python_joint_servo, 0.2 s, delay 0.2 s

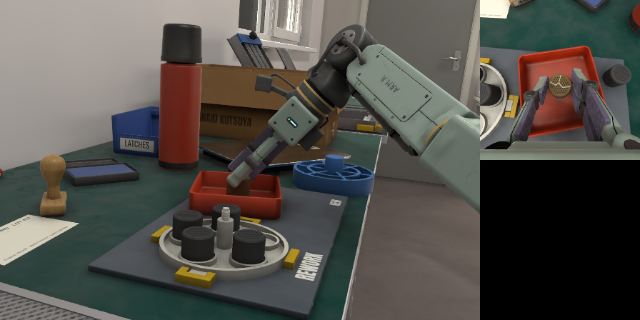R joints -92 90 63 132 106 89 -57, 657 211 62, 60 22 -77, 34 -94 0, 36. Torso joints 519. Camera 285 819 247, 51 -83 -23, -84 -54 6
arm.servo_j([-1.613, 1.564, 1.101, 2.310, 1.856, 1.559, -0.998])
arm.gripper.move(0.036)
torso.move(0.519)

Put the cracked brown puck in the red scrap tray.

arm.servo_j([-1.619, 1.548, 1.126, 2.322, 1.881, 1.549, -1.001])
arm.gripper.move(0.001)
